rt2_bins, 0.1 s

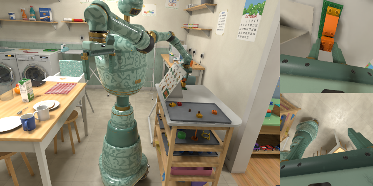R 336 -485 422, 0 0 -100, 0 -100 0, 110. L 186 714 104, -1 0 -100, 78 63 -1, 31. Base. Camera 859 -909 610, -56 74 -37, 78 62 5

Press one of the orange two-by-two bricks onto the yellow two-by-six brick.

0 128 128 128 128 128 128 0 128 128 126 128 128 128 253 128 128 128
